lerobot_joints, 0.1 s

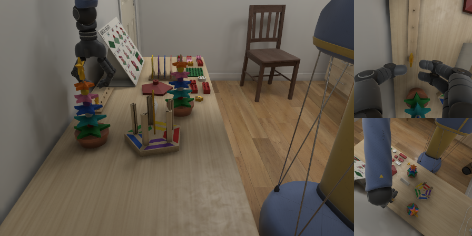R joints 98 23 -126 60 -64 23 -36, 991 -291 852, 0 1 -100, -97 24 0, 24, tips 0 -24 159, 15 22 160, -15 22 161. Torso joints 707. Camera 914 714 1245, -21 -85 -49, -97 24 0
{"j1.pos": 98.2, "j2.pos": 22.9, "j3.pos": -126.3, "j4.pos": 59.7, "j5.pos": -63.7, "j6.pos": 22.7, "j7.pos": -36.5, "grip.pos": 16, "thumb_x.pos": 0.0, "thumb_y.pos": -24.4, "thumb_z.pos": 158.8, "index_x.pos": 15.2, "index_y.pos": 22.3, "index_z.pos": 160.4, "middle_x.pos": -15.2, "middle_y.pos": 22.4, "middle_z.pos": 160.7, "t1.pos": 706.8}

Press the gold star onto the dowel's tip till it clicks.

{"j1.pos": 96.3, "j2.pos": 22.8, "j3.pos": -124.5, "j4.pos": 57.9, "j5.pos": -63.9, "j6.pos": 20.7, "j7.pos": -37.7, "grip.pos": 16, "thumb_x.pos": 0.0, "thumb_y.pos": -24.5, "thumb_z.pos": 158.8, "index_x.pos": 15.2, "index_y.pos": 22.4, "index_z.pos": 160.0, "middle_x.pos": -15.2, "middle_y.pos": 22.4, "middle_z.pos": 160.2, "t1.pos": 706.9}
